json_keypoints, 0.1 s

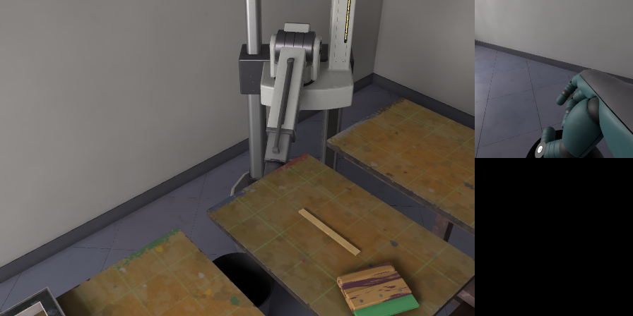R 553 -231 604, 52 -34 -78, -57 -82 -3, 19, tips 16 21 105, 17 74 105, 6 36 87, -9 32 78, -18 32 70. Camera 1698 13 1864, -77 -12 -62, -11 99 -5
{"arm": {"points": [490.5, -190.6, 697.7, 564.3, -215.0, 604.1, 541.9, -247.2, 603.1], "thumb": [16.4, 21.1, 105.1], "index": [16.6, 74.5, 105.4], "middle": [6.1, 36.1, 86.7], "ring": [-8.7, 31.7, 78.4], "little": [-18.1, 32.2, 70.0]}}

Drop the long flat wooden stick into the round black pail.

{"arm": {"points": [500.4, -203.3, 750.4, 575.4, -224.8, 657.5, 557.1, -255.0, 656.5], "thumb": [16.4, 23.1, 105.1], "index": [16.6, 70.5, 104.4], "middle": [5.8, 36.5, 86.0], "ring": [-8.7, 31.6, 78.0], "little": [-18.0, 32.4, 70.6]}}
